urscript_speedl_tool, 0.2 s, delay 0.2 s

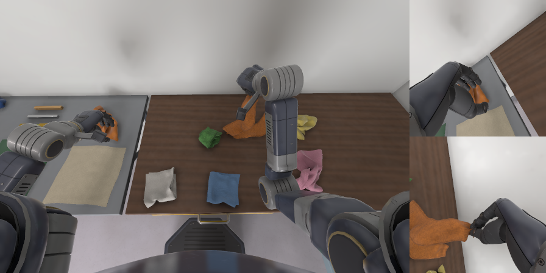R 167 411 447, 42 82 38, -61 -5 79, 0, tips 16 41 125, 22 51 126, 8 51 126, -12 47 122, -28 49 109. L -340 488 333, 0 98 20, 2 20 -98, 40, tips 15 -19 125, 21 -74 125, 4 -74 125, -12 -75 122, -27 -77 109. Base. Head 0 57. Camera 1471, 0 84 54, 100 0 0

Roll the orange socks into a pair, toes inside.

speedl(in_tool([-0.035, -0.033, 0.045, 0.00, 0.00, 0.00]), a=5) # right
rq_move(255) # right
set_thumb([0.000, 0.000, 0.000]) # right
set_index([0.000, 0.000, 0.000]) # right
set_middle([0.000, 0.000, 0.000]) # right
set_ring([0.000, 0.000, 0.000]) # right
set_little([0.000, 0.000, 0.000]) # right
speedl(in_tool([0.000, 0.000, 0.000, 0.00, 0.00, 0.00]), a=5) # left
rq_move(148) # left
set_thumb([0.000, 0.000, 0.000]) # left
set_index([0.000, 0.000, 0.000]) # left
set_middle([0.000, 0.000, 0.000]) # left
set_ring([0.000, 0.000, 0.000]) # left
set_little([0.000, 0.000, 0.000]) # left
set_base([0.000, 0.000, 0.00])
set_head([0.00, 0.00])
